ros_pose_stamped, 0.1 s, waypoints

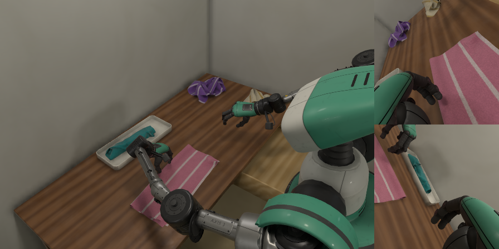R 482 -337 904, 45 -9 -89, 80 47 36, 45, tips 15 17 124, 24 77 125, 6 76 125, -10 40 66, -21 39 59. L 625 -23 837, 1 -4 -100, -8 100 -4, 45, tips 15 -17 124, 24 -77 125, 6 -76 126, -10 -40 66, -21 -39 60. Base. Camera 50 593 1708, 46 -63 -62, -83 -56 -4
right_pose: {position: {x: 0.4821, y: -0.3371, z: 0.9037}, orientation: {x: 0.507, y: 0.828, z: 0.081, w: 0.224}}
right_gripper: {position: 0.0447}
right_thumb: {thumb_x: 0.0152, thumb_y: 0.0171, thumb_z: 0.1239}
right_index: {index_x: 0.0241, index_y: 0.0771, index_z: 0.1251}
right_middle: {middle_x: 0.0063, middle_y: 0.0765, middle_z: 0.1250}
right_ring: {ring_x: -0.0096, ring_y: 0.0401, ring_z: 0.0655}
right_little: {little_x: -0.0211, little_y: 0.0390, little_z: 0.0594}
left_pose: {position: {x: 0.6255, y: -0.0228, z: 0.8371}, orientation: {x: -0.042, y: 0.999, z: -0.021, w: 0.005}}
left_gripper: {position: 0.0449}
left_thumb: {thumb_x: 0.0151, thumb_y: -0.0167, thumb_z: 0.1245}
left_index: {index_x: 0.0236, index_y: -0.0766, index_z: 0.1254}
left_middle: {middle_x: 0.0064, middle_y: -0.0765, middle_z: 0.1256}
left_ring: {ring_x: -0.0098, ring_y: -0.0402, ring_z: 0.0661}
left_little: {little_x: -0.0209, little_y: -0.0390, little_z: 0.0598}
base: {forward: 0.0000, left: 0.0000, turn_left: 0.000}

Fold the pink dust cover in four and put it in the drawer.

right_pose: {position: {x: 0.4960, y: -0.3276, z: 0.9007}, orientation: {x: 0.487, y: 0.833, z: 0.069, w: 0.254}}
right_thumb: {thumb_x: 0.0154, thumb_y: 0.0169, thumb_z: 0.1239}
right_ring: {ring_x: -0.0096, ring_y: 0.0398, ring_z: 0.0651}
right_little: {little_x: -0.0209, little_y: 0.0397, little_z: 0.0586}
left_pose: {position: {x: 0.6255, y: -0.0219, z: 0.8379}, orientation: {x: -0.046, y: 0.999, z: -0.021, w: 0.005}}
left_gripper: {position: 0.0441}
left_thumb: {thumb_x: 0.0153, thumb_y: -0.0173, thumb_z: 0.1244}
left_middle: {middle_x: 0.0063, middle_y: -0.0765, middle_z: 0.1255}
left_ring: {ring_x: -0.0099, ring_y: -0.0403, ring_z: 0.0650}
left_little: {little_x: -0.0208, little_y: -0.0396, little_z: 0.0593}
base: {forward: 0.0000, left: -0.0008, turn_left: 0.000}
